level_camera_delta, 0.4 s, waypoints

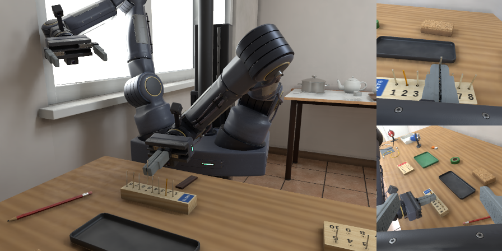R -273 17 772, 57 32 -76, -82 9 -57, 110. L -88 255 617, -42 24 -88, -90 1 43, 1. Camera 1124, 0 24 97, 100 1 0

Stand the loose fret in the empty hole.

R500500500500500500500 L496505494498499500499
